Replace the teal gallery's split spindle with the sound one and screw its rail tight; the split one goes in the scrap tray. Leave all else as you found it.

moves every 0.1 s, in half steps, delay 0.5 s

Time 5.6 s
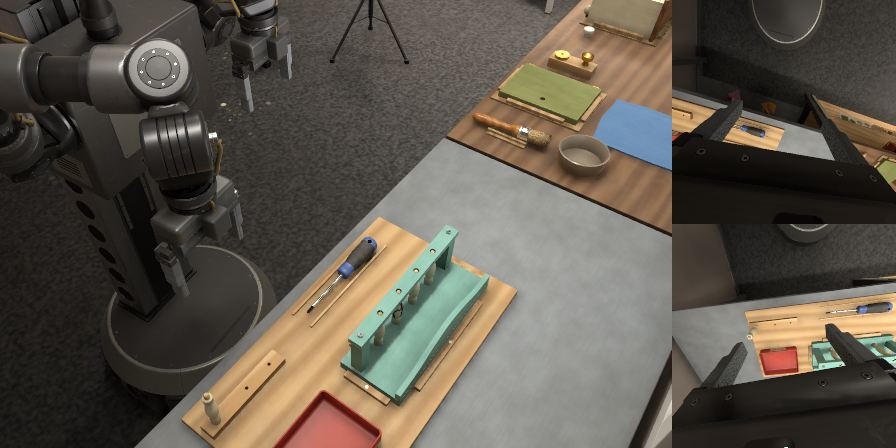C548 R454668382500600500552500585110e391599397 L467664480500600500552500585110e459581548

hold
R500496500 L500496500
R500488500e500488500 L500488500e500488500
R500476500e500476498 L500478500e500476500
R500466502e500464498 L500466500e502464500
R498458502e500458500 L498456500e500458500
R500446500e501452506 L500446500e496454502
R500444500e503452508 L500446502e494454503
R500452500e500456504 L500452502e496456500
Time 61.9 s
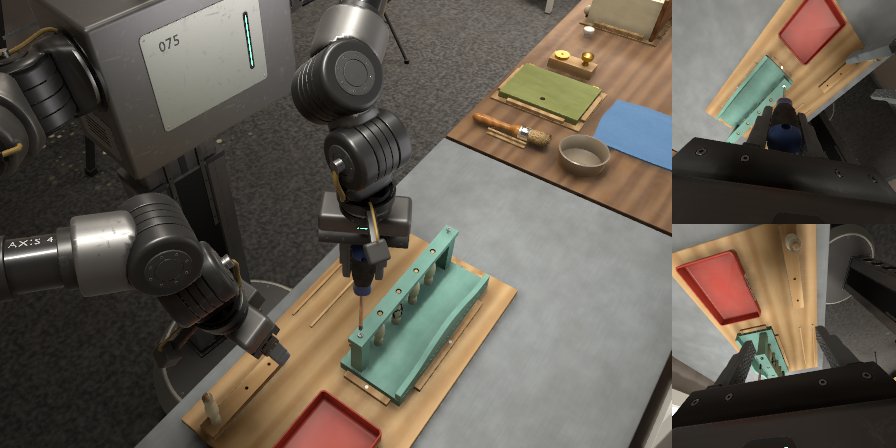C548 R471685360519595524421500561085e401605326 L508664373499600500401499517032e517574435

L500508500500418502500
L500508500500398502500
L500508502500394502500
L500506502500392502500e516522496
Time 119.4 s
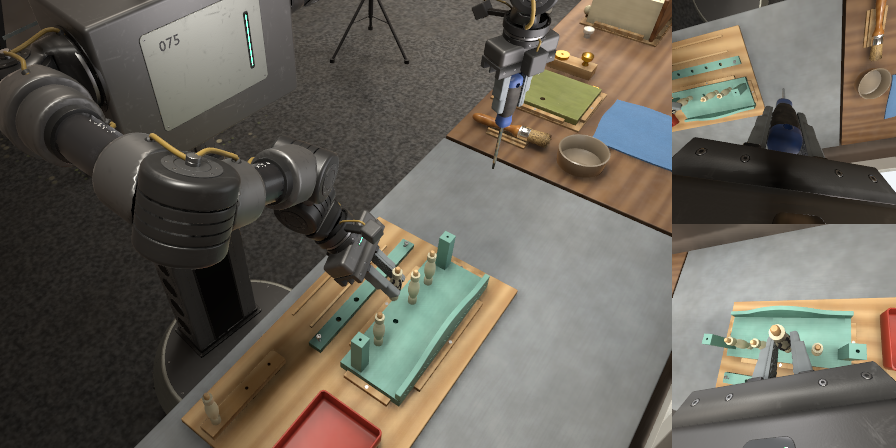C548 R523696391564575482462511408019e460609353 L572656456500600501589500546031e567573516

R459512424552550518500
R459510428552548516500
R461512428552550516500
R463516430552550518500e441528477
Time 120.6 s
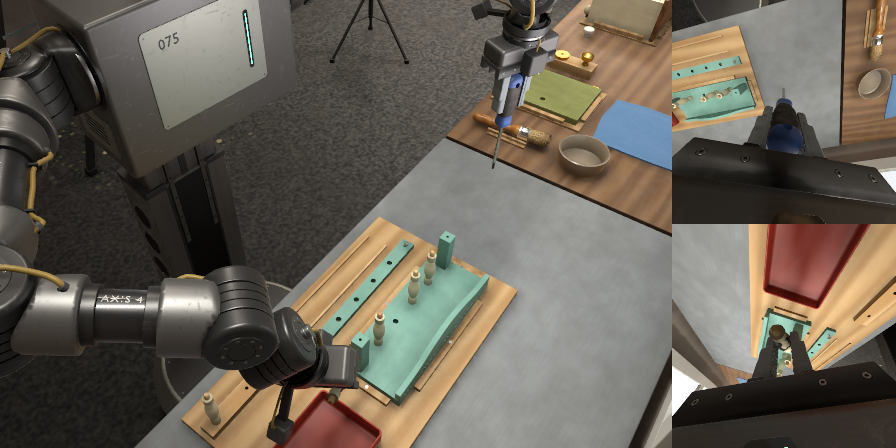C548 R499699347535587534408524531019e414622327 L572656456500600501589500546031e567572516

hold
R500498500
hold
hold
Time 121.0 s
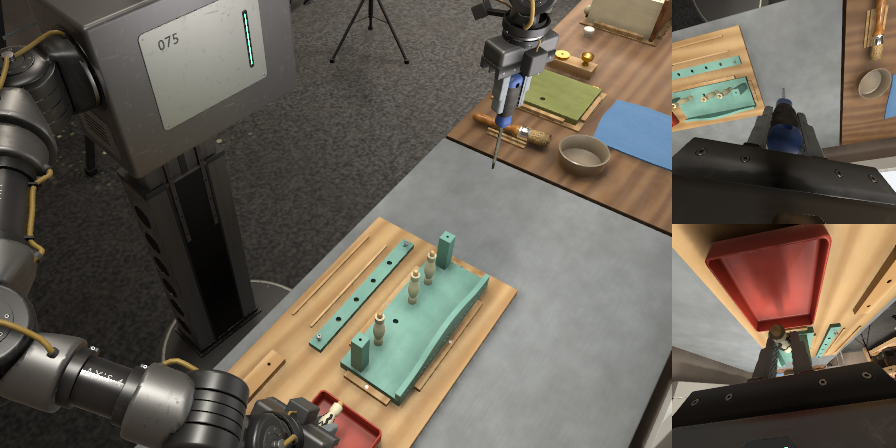C548 R494711339538579548419503558019e412632327 L572656456500600501589499546031e567572516

hold
R502514500
R502530502498498500500
R502540502
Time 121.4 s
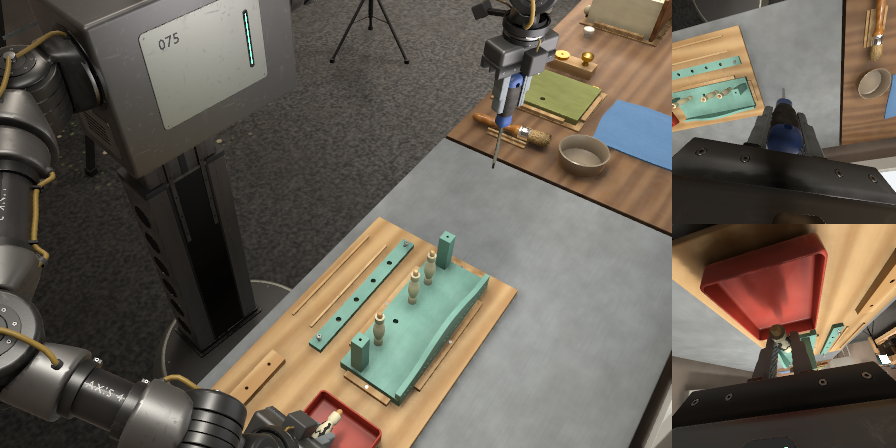C548 R493714339539577550421500562019e411634327 L572656456500600501589500546031e567572516

R502542500
R500540500
R500534500
R498526500
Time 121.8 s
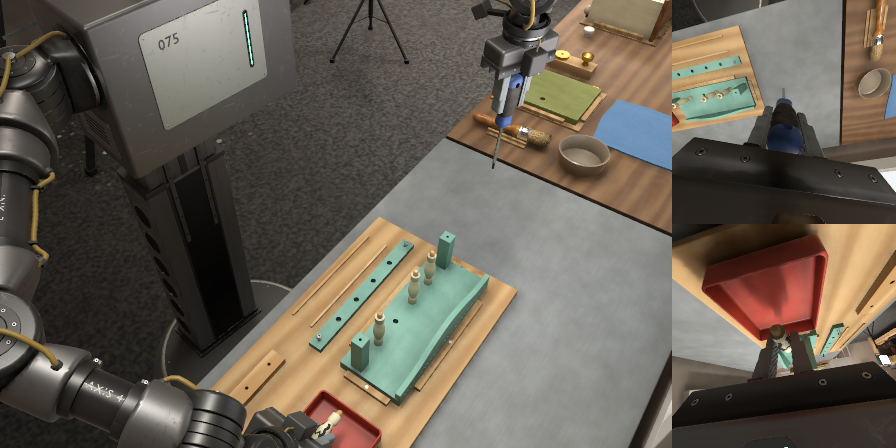C548 R493715338539577550421500562019e412635327 L572656456500600501589499546031e567572516

R498518500500500500524
R500508500
hold
hold
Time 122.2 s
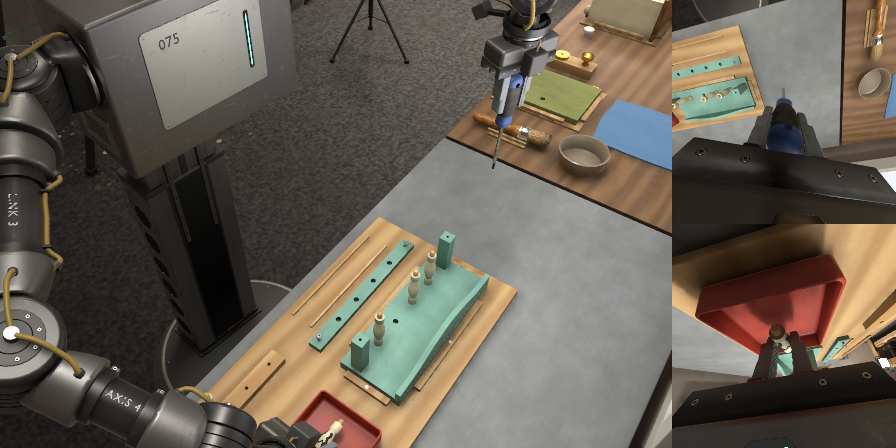C548 R494724339538578550421500561019e415641329 L572656456500600501589499546031e567572516

hold
hold
R498486498
R496468497
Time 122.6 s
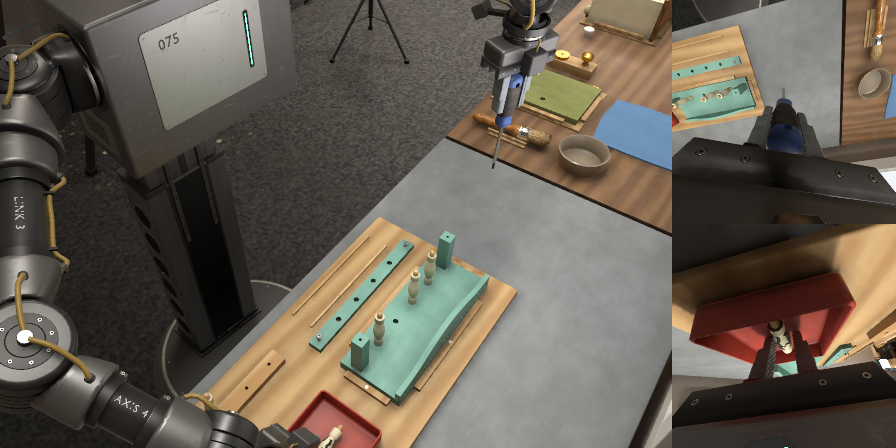C548 R494728339538578550421500561039e416642330 L572656456500600501589499546031e567572516

R489440495
R479422496498500502500e462446482
R466426502483500512500
R451442510469500524500
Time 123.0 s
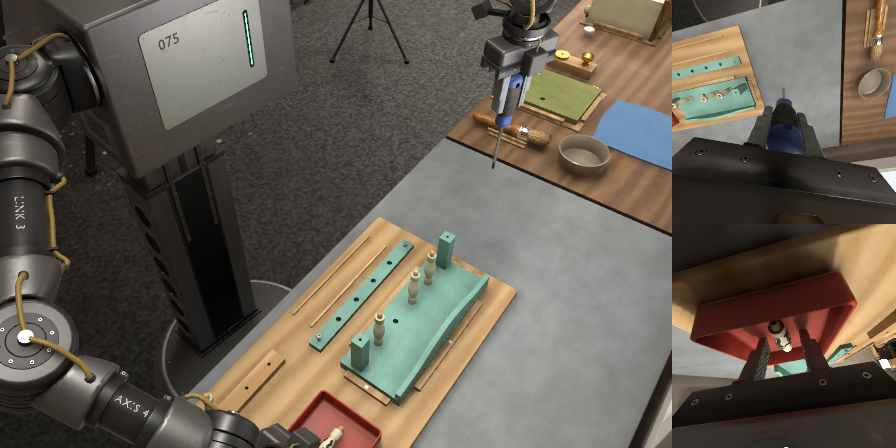C548 R494727339538578550421500561043e416642330 L572656456500600501589499546031e567572516

R443452515461500531500
R436458518460500533500
R434460520460500535500
R432464518460500533500e523436505
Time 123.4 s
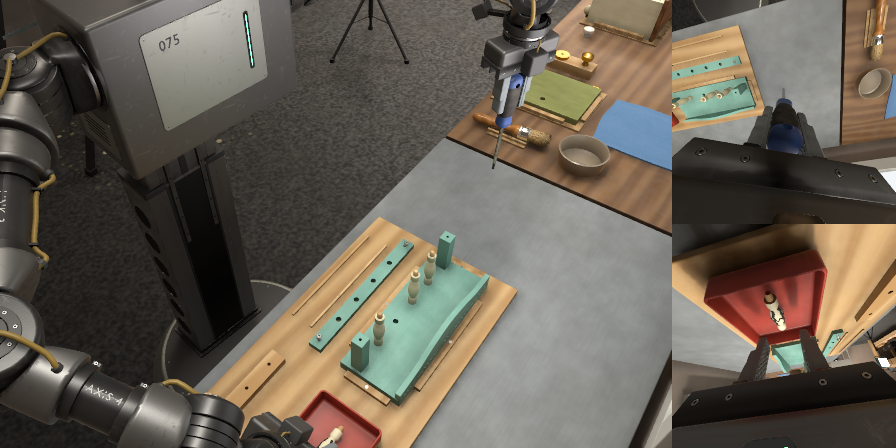C548 R489713338536581546421500561043e409632326 L572656456500600501589499546031e567573516

R428472521465498528500e521432508
R420480524475498523500e513430510
R415492530486500514500e487450506
R415502532e457482497
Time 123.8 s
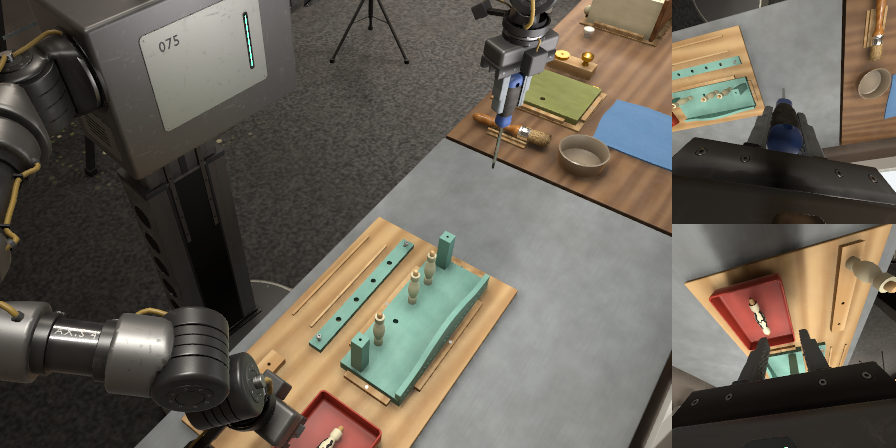C548 R476704341516597519421501562043e407618325 L572656456500600501589499546031e566573516

R432510524e457502495
R454510516
R479504509
hold
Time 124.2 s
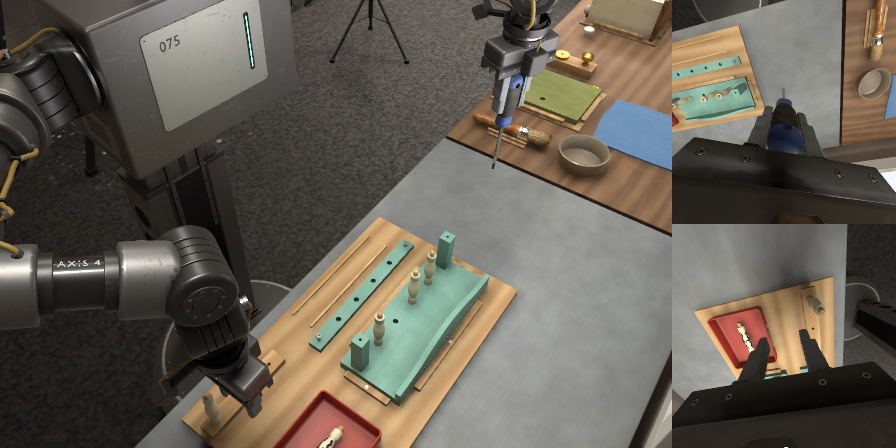C548 R461699346501600500421501561043e407605327 L572656456500600500589500546031e566573516

hold
R500500500
hold
hold
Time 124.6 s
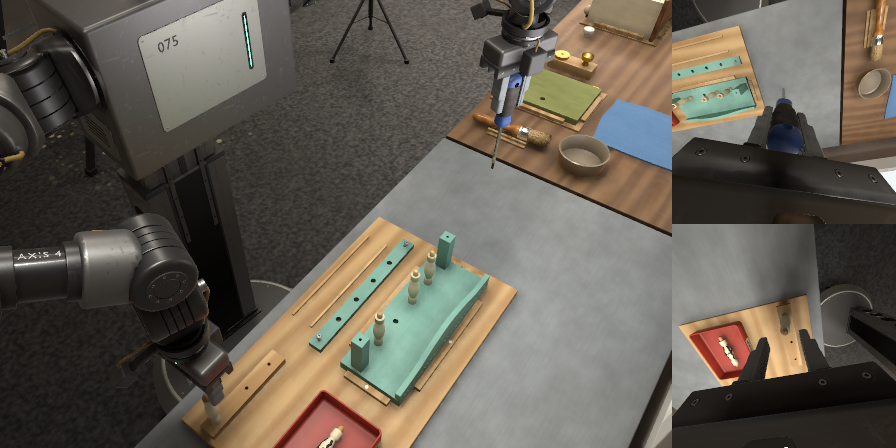C548 R450701350501600500421501561043e401606326 L571656456500600501589499546031e567573516

R498502498
hold
hold
hold
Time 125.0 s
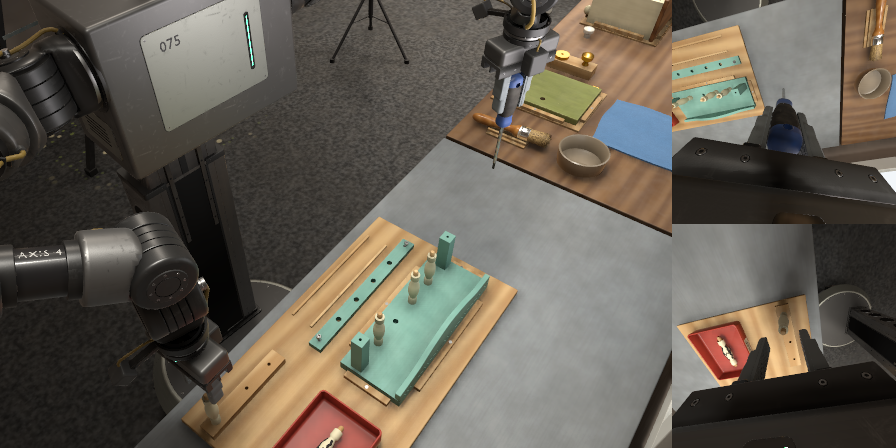C548 R450700350501600500421501561043e400606326 L572656456500600500589500546031e566573516

hold
R500508500
R500518500
R500528500500500502500
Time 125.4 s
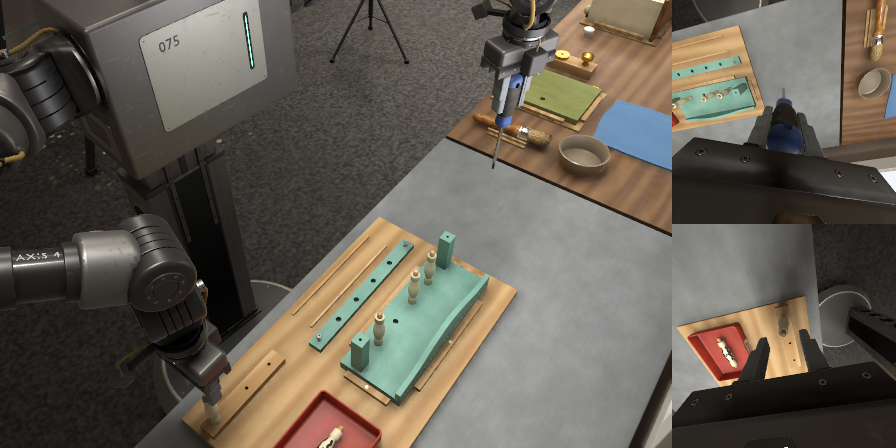C548 R450701350500600500421500561043e400606326 L572656456500600501589499546031e566573516

R502536500
R502540500
R500536500
R498526500
R498516500
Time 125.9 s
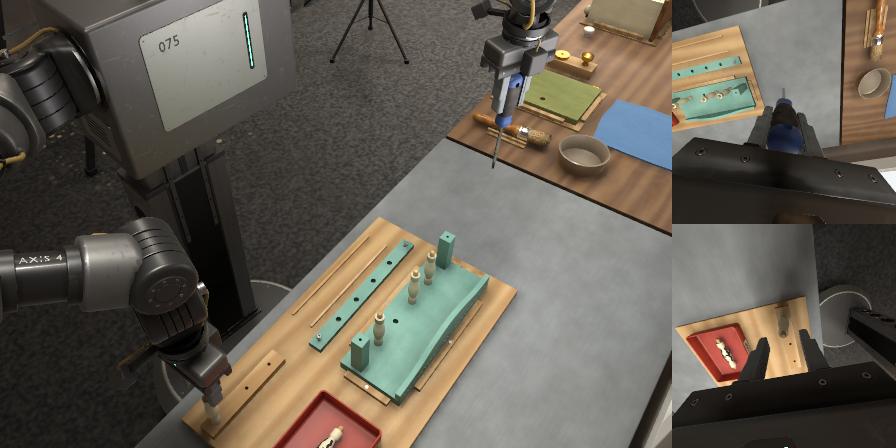C548 R450703350500600500421500561043e401608326 L572656456500600501589499546031e566573516

hold
R500502500
hold
R500500500500500500460
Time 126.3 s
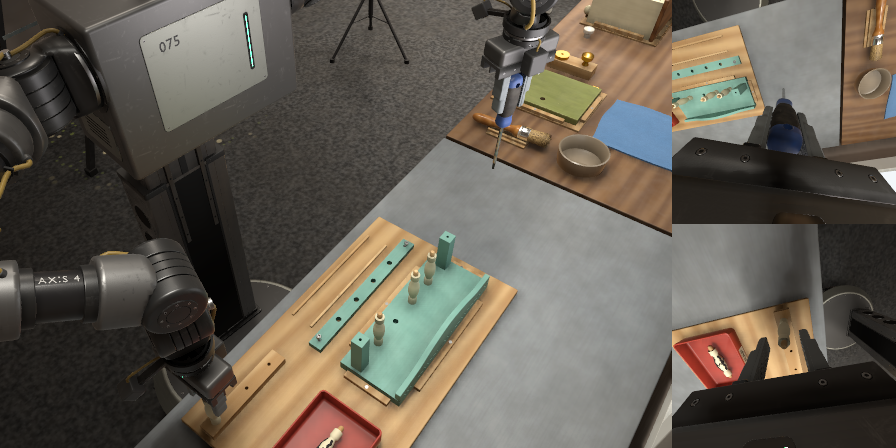C548 R450711349500600500421500561043e403614325 L572656456500600501589499546031e566573516

R500500500500500500460
R500500500500500500460
R500500500500500500473
hold
hold
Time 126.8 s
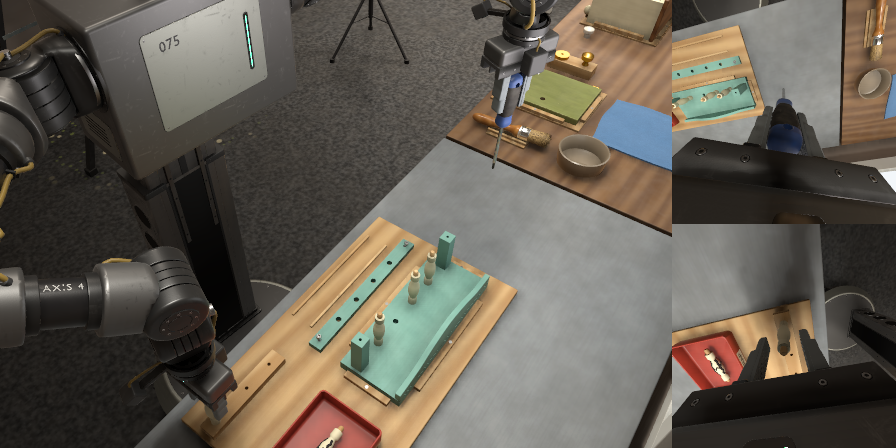C548 R450713349500600500421500561043e403614325 L572656456500600501589499546031e566573516

hold
hold
hold
R500498502
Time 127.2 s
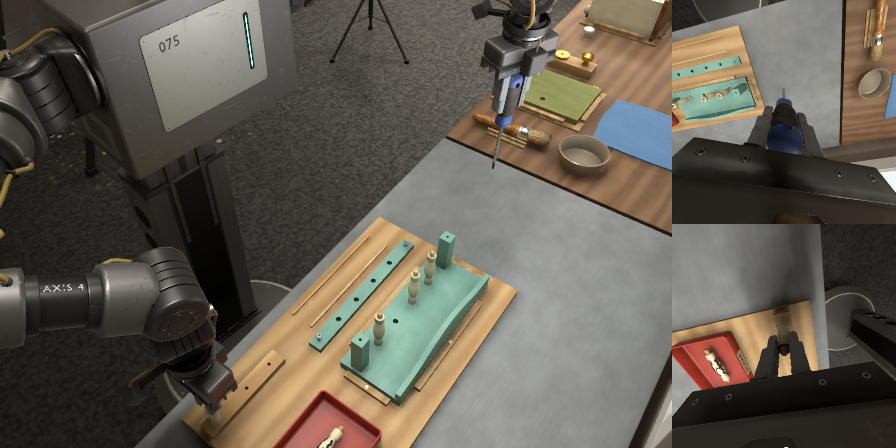C548 R450713349500600500421500561015e403614325 L572656456500600501589499546031e566573516

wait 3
R500494502
R500484502
R500464500
R504448503
R527450525e531458508
R552462548
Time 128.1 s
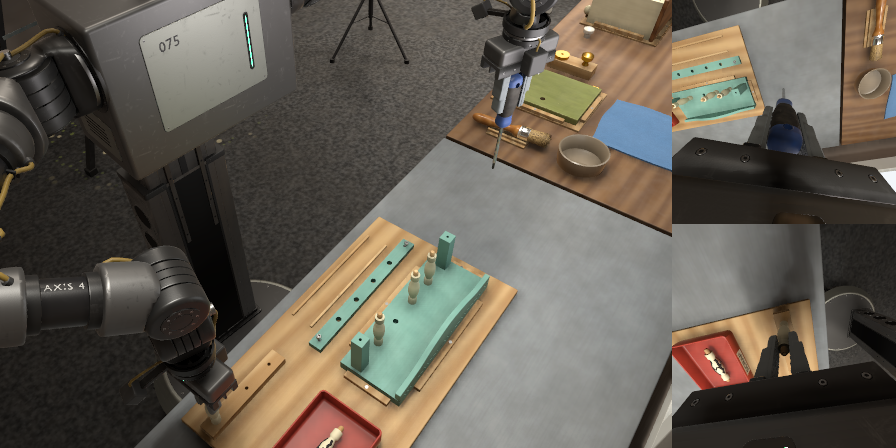C548 R450712350499600500421500561015e403614325 L572656456500600501589499546031e566573516

R570478564
R579492571
R581500575
R579500575e608498542
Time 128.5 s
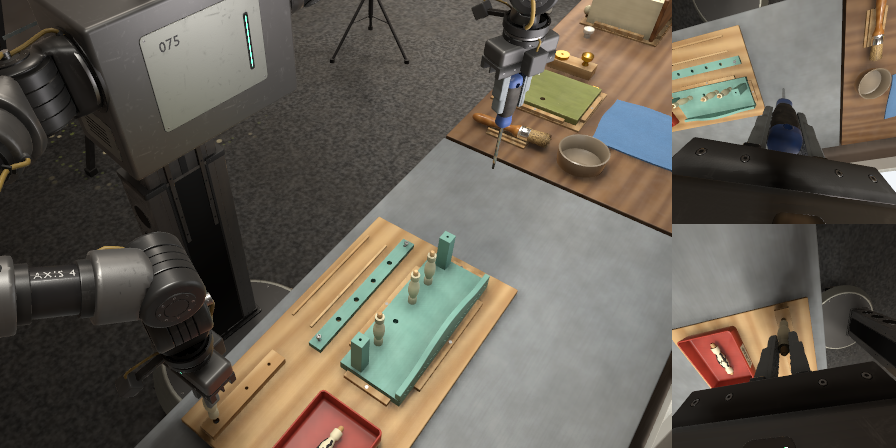C548 R451706350500600500421500561015e402610325 L572656456500600501589499546031e566573516

R579500573e600496545
R581500573e597500551
R581500575e593504557
R581500575e588506560
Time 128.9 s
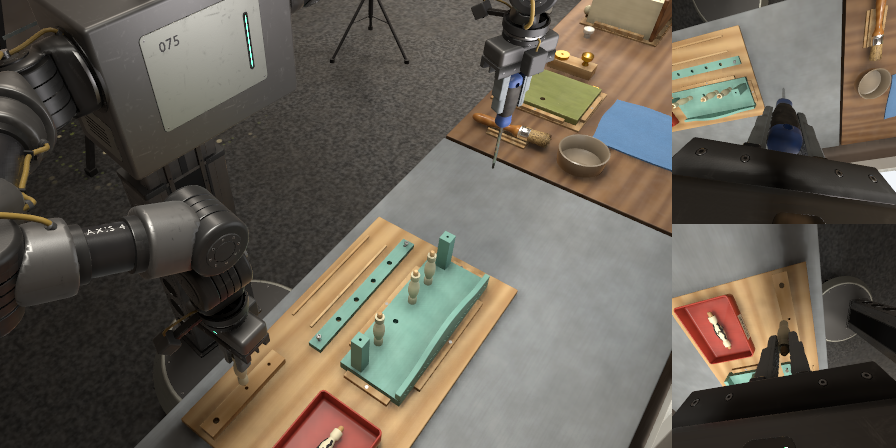C548 R464700362499600500421500561015e420605330 L572656456500600501589499546031e566573516

R581500575e582506565
R579500573e576508567
R583500571500498498500e573506574
R584502561e565506573
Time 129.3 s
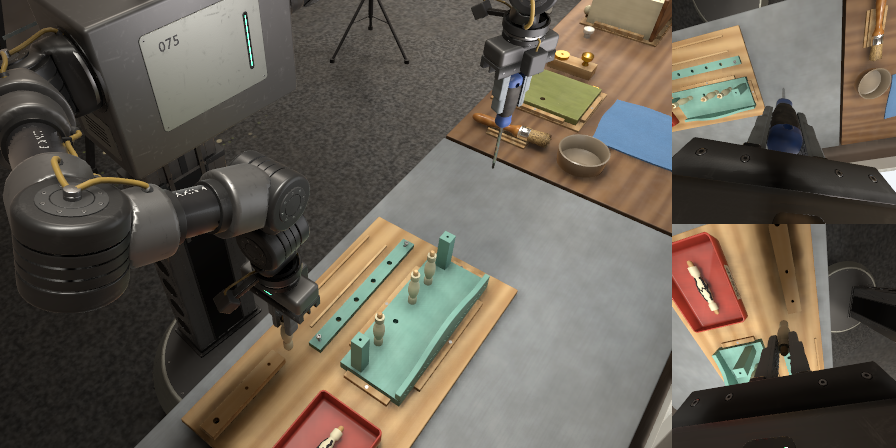C548 R481701378499600500421500561015e442605340 L572656456500600501589499546031e567573516

R584508528e549510561
R582512492e533514542
R575516467e524516531
R561518456e519516526
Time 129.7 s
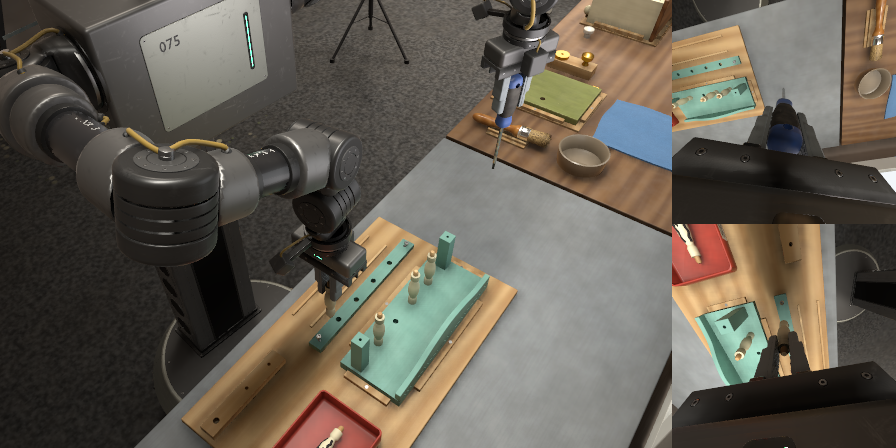C548 R500701396499600500421499561015e464607358 L572656456500600501589499546031e567573516

R536520467e512512517
R514516486e505512505
R502510496
R498506498
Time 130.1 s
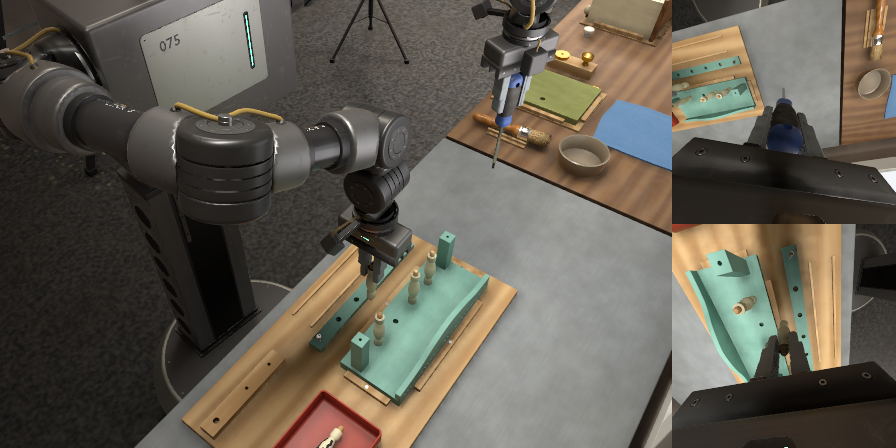C548 R516702401499600500420500561015e471609367 L572656457500600500589500546031e567573516

R498504498
hold
hold
hold
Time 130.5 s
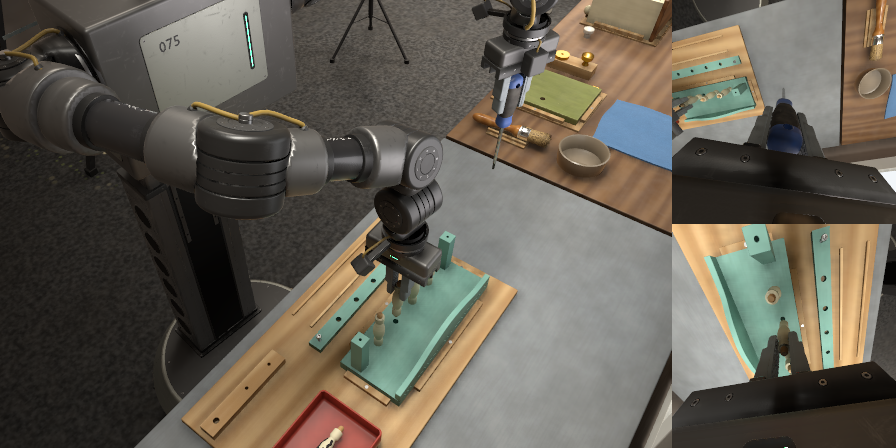C548 R525706395500600500420500561015e474612371 L572656456500600501589500546031e566573516

hold
R498502500
R498504498
R498508496
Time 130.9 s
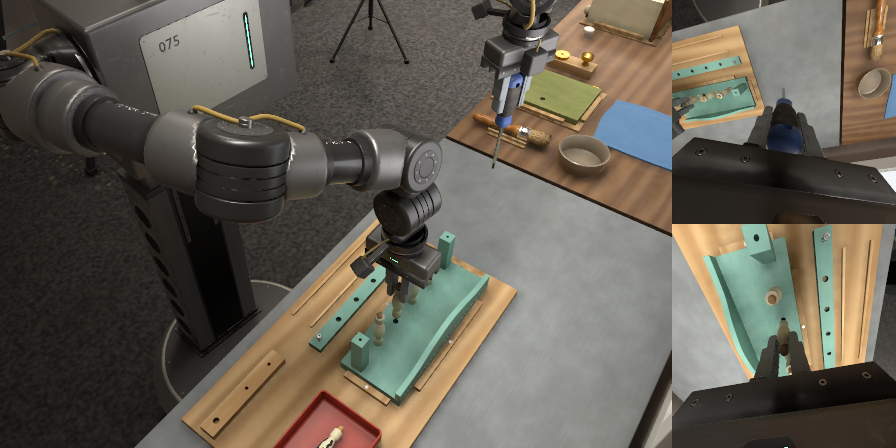C548 R524707395500600500420500561015e474612371 L572656456500600501589499546031e566573516

R498510496500502500500
R498510498
R498510500
R500512500
R500512500
